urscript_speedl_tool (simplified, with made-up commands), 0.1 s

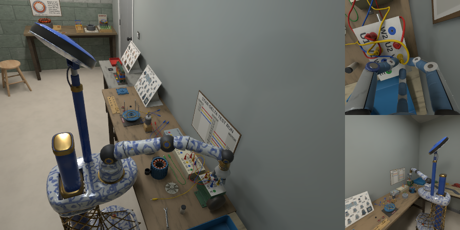R 421 1103 875, 12 98 14, 93 -6 -37, 20, tips 0 -18 147, 16 9 147, -16 9 147. Base. Camera 1302, 7 59 80, 99 -11 0

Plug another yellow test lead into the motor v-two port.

speedl(in_tool([0.000, 0.000, 0.000, 0.00, 0.00, 0.00]), a=5)
rq_move(227)
set_thumb([0.000, 0.035, 0.000])
set_index([-0.036, -0.018, 0.001])
set_middle([0.029, -0.014, 0.002])
set_base([0.000, 0.000, 0.00])
